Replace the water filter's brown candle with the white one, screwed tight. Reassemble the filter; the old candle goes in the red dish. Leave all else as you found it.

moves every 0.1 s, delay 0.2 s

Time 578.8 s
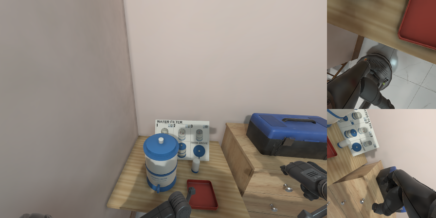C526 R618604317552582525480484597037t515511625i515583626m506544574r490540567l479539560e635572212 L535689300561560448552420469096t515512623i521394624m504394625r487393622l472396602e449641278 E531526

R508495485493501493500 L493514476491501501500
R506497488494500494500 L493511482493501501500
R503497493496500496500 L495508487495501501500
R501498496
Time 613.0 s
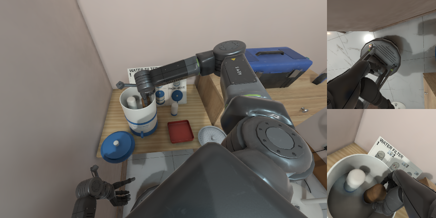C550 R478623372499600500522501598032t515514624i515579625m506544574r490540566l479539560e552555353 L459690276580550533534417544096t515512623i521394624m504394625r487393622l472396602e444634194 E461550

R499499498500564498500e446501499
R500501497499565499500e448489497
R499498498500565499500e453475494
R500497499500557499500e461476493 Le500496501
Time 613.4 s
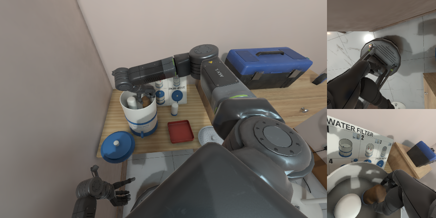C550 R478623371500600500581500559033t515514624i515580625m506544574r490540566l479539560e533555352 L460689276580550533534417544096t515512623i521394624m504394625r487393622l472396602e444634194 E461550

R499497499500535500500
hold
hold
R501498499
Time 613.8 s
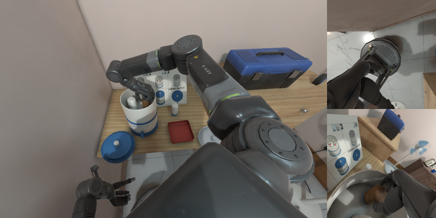C550 R478623371500600500599500511033t515514624i515580625m506544574r490540566l479539560e523551351 L460690276580550533533417544096t515512623i521394624m504394625r487393622l472396602e444634194 E461550

hold
hold
Ri500496500e497497499
R500499499500499500500i500495500e497493499
Re497492499
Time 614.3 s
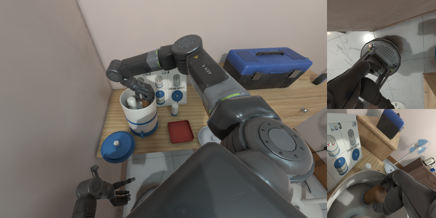C550 R478623371500600500599500511033t515514624i515580625m506544574r490540566l479539560e523550351 L460690276580550533534417544096t515512623i521394624m504394625r487393622l472396602e444634194 E461550

R500498499500498500500i500495500
Ri500495500
R500499499500497500500
R500499499500492500500t500504500e502496500
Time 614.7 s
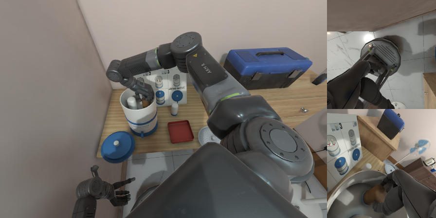C550 R478623371500600500599500513030t515514624i515574625m506544574r490540566l479539560e522549350 L460690276580550533534417544096t515512623i521394624m504394625r487393622l472396602e444634194 E461550

R500499499500483500500t500510499i500492498m500500498r500500498l500500498
R500499499500466500500t500516498i501486497m500500497r500500497l500500497
R500498499500450500500t500516498i502485497m500500497l501500497
R500498499500439500500t500517497i502483496m500500497r500500497l501501497
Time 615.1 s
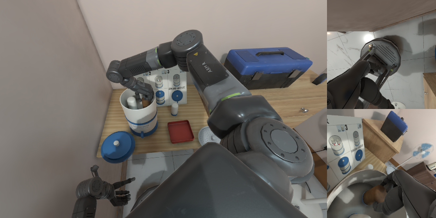C550 R478623372500600500594500533028t516516624i515573625m506544572r490540564l479539558e525546351 L460690276580550533534417544096t515512623i521394624m504394625r487393622l472396602e444634194 E461550

R500498499500436500500m500500497r500500497
R500499498500436500500m500500497l500500498e547488502
R500499498500436500500m500500497r500500497l500500498
R500499497499436501500e562505498
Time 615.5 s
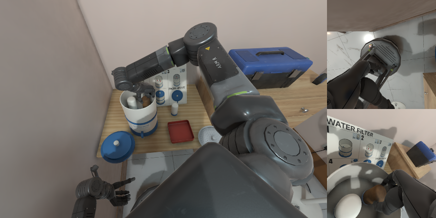C550 R478623372500600500551500586026t516517624i514573625m506544569r490540561l479540555e538542352 L460690276580550533534417544096t515512623i521394624m504394625r487393622l472396602e444634194 E461550

R501499497499436501500t499515498m500500497r500501497l500501498
R501499497499436501500
R501499497500439500500t498513498m500500497l500501498
R501499497500448500500m500501498r499501499
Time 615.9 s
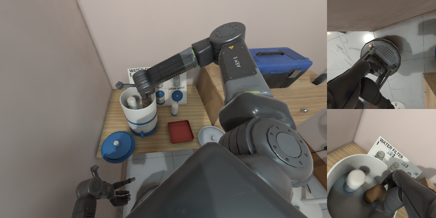C550 R478623371501600499471501596026t516518624i514574625m506544565r490541558l479540553e560544351 L459690276580550533534417544096t515512623i521394624m504394625r487393622l472396602e444634194 E461550

R501499497499457501500
R502499497499464501500e511493495
R502499498499467501500r500501499l500501500
R502499498499469500500e503503499
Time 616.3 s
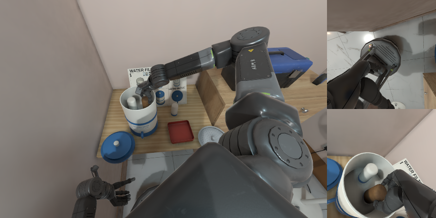C550 R477623371501600500416501554026t514519624i514576625m506545563r490542557l478541551e569543348 L459690276580550533534417544096t515512623i521394624m504394625r487393622l472396602e444634194 E461550

R502499499499470500500
R502499499499470500500
R502499499499469500500
R502499498499465499500
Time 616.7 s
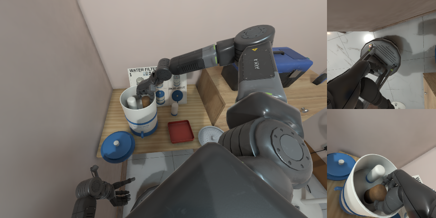C550 R478623371500600501401500516026t514519624i514576625m506545563r490542556l478542551e570545348 L460690276580550533534417544096t515512623i521394624m504394625r487393622l472396602e444634194 E461550

R502499498499461500500
R502499498498456500500
R502499498498449500500
R502499498499442499500e451511511
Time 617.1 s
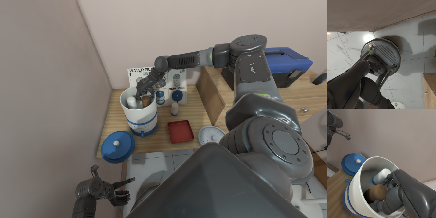C550 R478623371500600501405500468026t514519624i514576625m506545563r490542556l478542551e566552350 L460690276580550533534417544096t515512623i521394624m504394625r487393622l472396602e444634194 E461550

R501499498499438499500
R501499498499436499500
R501499498499436499500e433505502
R502498498499436499500
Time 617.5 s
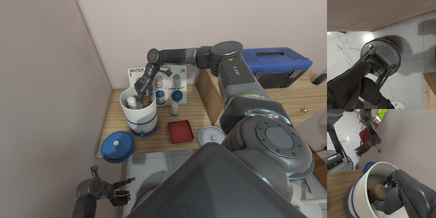C550 R478623371500600501446501416026t513519624i514575625m506545563r490542556l478542551e546556353 L460690276580550533534417544096t515512623i521394624m504394625r487393622l472396602e444634194 E461550

R502498499500435499500
R501499499500435499500e451499492
R501499499500436499500t504515497i503482496
R501498499500440499500
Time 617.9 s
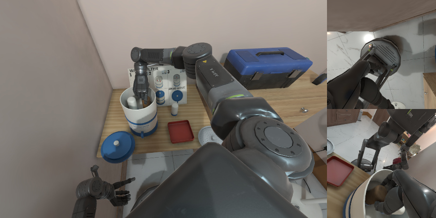C550 R478623371499600500535500406027t512517624i514573625m506545563r490542556l478542551e526557351 L460690276580550533534417544096t515512623i521394624m504394625r487393622l472396602e444634194 E461550

R501498499500459499500e486492497
R501498500500480500500
hold
hold
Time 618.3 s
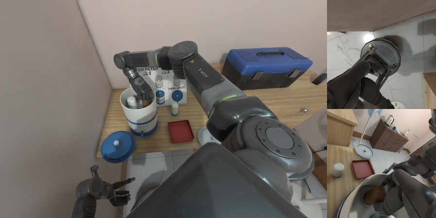C550 R478622371501600500580499439028t513516624i514572625m506545563r490542556l478542551e520554350 L460689276580550533533417544096t515512623i521394624m504394625r487393622l472396602e444634194 E461550

hold
R500499499500502500500t501509499i501492499
R500499499500504500500t501500500i500499500
R500498499500510500500t500499500i500501500
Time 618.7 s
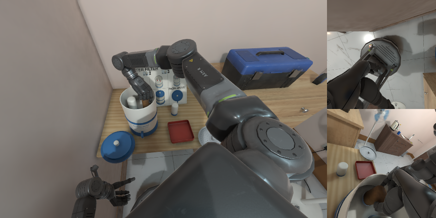C550 R478622371500600500581499441028t513516624i514572625m506545563r490542556l478542551e519553350 L460689276580550533534417544096t515512623i521394624m504394625r487393622l472396602e444634194 E461550

R500499499500519500500t500498500i500501500
R500499499501535500500t500498500i500502500
R500499499501549500500t501497500i500503500e519505504
R500499499500557501500i500503500
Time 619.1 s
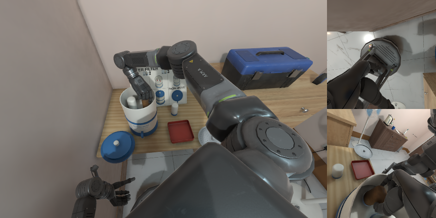C550 R478622371501600500559500419032t513513624i514575625m506545563r490542556l478542551e520555350 L460689276580550533534417544096t515512623i521394624m504394625r487393622l472396602e444634194 E461550

R501498499500560501500t501500500i500504500m500500502r500499501l500499501
R501499499500560501500m500499506r500497503l500500503e551502507
R501498498500560500500t501502500i501502500m500500506r500498506l500499504
R500498498500560501500m500500506l501497504e560493501
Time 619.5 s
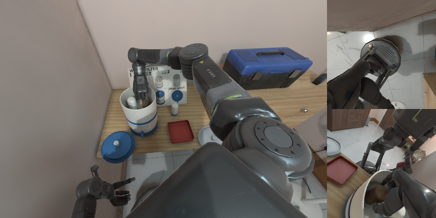C550 R478623371501600500496500400035t514512624i514579625m506544565r490541557l478541552e534557352 L460690276580550533534417544096t515512623i521394624m504394625r487393622l472396602e444634194 E461550

R500498498500561501500m500500505r500500503l501498504
R500498498501561501500m500499504r500500502l501499504
R499498498501559501500r500500502l500500502e554490491
R499498498501556501500m500500501r500500502l500500502
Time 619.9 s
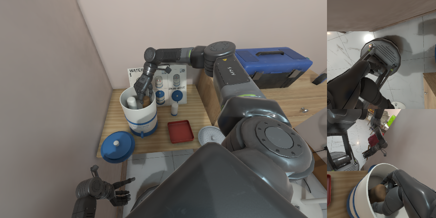C550 R478623371502600500421501439034t514513624i515580625m506543573r490540563l479539558e555555352 L459690276580550533534417544096t515512623i521394624m504394625r487393622l472396602e444634194 E461550

R499498499500553501500r500500502e533482490
R500499498500546501500
R500499498501539501500e512475494
R500499498501534501500t501498500e506482496
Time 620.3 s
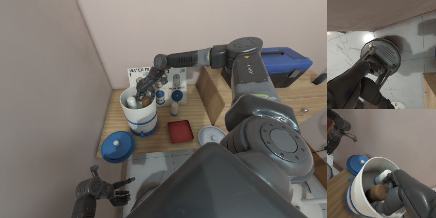C550 R478623372501600499400501493032t514515624i515580625m506544574r490540565l478539560e569549349 L459690276580550533534417544096t515512623i521394624m504394625r487393622l472396602e444634194 E461550

R500499498501532500500t501498501e505490497
R500499497500533500500e507506498
R500499498500534500500t501498500e504514500
R499499499501536500500t501500500
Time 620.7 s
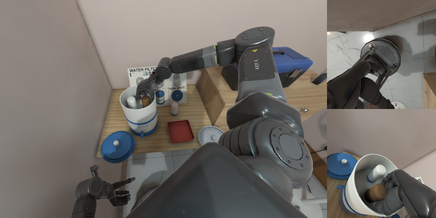C550 R478622371501600499406501535034t515513625i515581625m506544574r490540565l478539560e571545348 L459689276580550533534417544096t515512623i521394624m504394625r487393622l472396602e444634194 E461550

R499498500501540500500t500501500
R499499500501546500500i499497500
R498498500501552500500
R498498499501557500500e458502511
